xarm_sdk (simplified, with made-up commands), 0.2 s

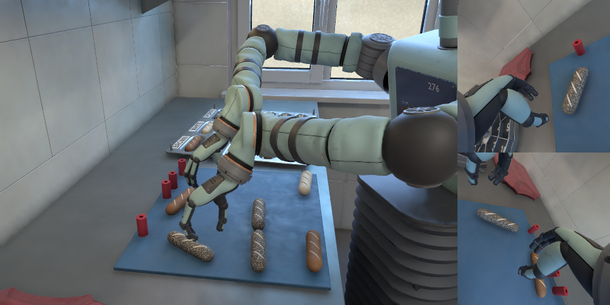R 579 -99 858, -1 0 -100, 99 16 -1, 40, tips 13 13 105, 18 66 105, 3 66 105. L 611 85 858, -1 0 -100, -98 -19 1, 40, tips 12 -14 104, 18 -66 105, 3 -66 105. Base. Camera 699 698 1270, -20 -90 -39, -98 22 -1
right.set_servo_cartesian([578.5, -98.7, 858.4, -179.6, 0.1, 99.2])
right.set_gripper_position(425)
right.move_thumb(12.8, 12.9, 104.8)
right.move_index(18.1, 65.6, 105.4)
right.move_middle(3.1, 66.0, 105.0)
left.set_servo_cartesian([610.5, 85.3, 857.7, 179.5, -0.1, -78.9])
left.set_gripper_position(417)
left.move_thumb(12.4, -13.6, 104.3)
left.move_index(18.2, -65.7, 105.3)
left.move_middle(3.3, -65.7, 104.8)
base.move(0.0, 0.0, 0.0)

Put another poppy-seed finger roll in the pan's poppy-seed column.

right.set_servo_cartesian([583.9, -94.4, 858.7, -179.6, 0.1, 101.5])
right.set_gripper_position(427)
right.move_thumb(12.9, 12.2, 104.8)
right.move_index(18.1, 65.7, 105.4)
right.move_middle(3.2, 66.1, 105.0)
left.set_servo_cartesian([602.1, 87.7, 857.5, 179.4, -0.1, -81.2])
left.move_thumb(12.6, -13.9, 104.3)
left.move_index(18.1, -65.8, 105.3)
left.move_middle(3.3, -66.7, 104.7)
base.move(-0.1, -0.1, 0.0)
